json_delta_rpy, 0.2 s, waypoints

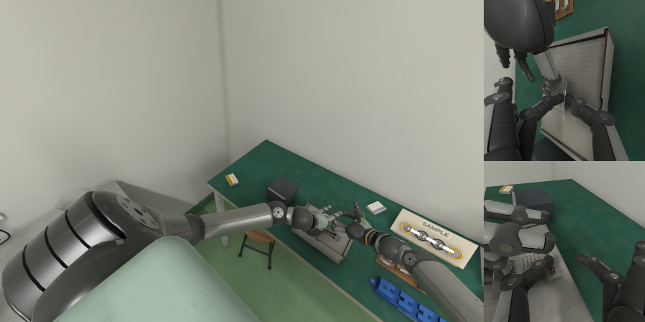R 703 37 939, 39 75 -53, 91 -39 11, 35, tips 0 -26 144, 23 103 129, 0 27 147, -23 103 129. L 618 57 949, 61 -30 -73, -77 1 -64, 0, tips 0 9 144, 23 -85 142, 0 -7 146, -23 -85 142. Base. Camera 118 56 1655, 55 49 -67, 67 -75 0

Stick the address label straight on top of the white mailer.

{"right": {"position": {"x": -8.1, "y": -1.6, "z": -4.3}, "rotation": {"roll": -0.5, "pitch": 0.0, "yaw": 0.1}, "grip": 0.31, "thumb": {"thumb_x": 0.0, "thumb_y": -5.5, "thumb_z": 1.0}, "index": {"index_x": 0.0, "index_y": 0.1, "index_z": -0.1}, "middle": {"middle_x": 0.0, "middle_y": -0.2, "middle_z": -0.1}, "ring": {"ring_x": 0.0, "ring_y": 0.1, "ring_z": -0.1}}, "left": {"position": {"x": 0.3, "y": -0.2, "z": 0.6}, "thumb": {"thumb_x": 0.0, "thumb_y": 1.5, "thumb_z": 0.0}, "index": {"index_x": 0.0, "index_y": 0.1, "index_z": 0.1}, "middle": {"middle_x": 0.0, "middle_y": -1.5, "middle_z": 0.0}, "ring": {"ring_x": 0.0, "ring_y": -1.9, "ring_z": -0.7}}}
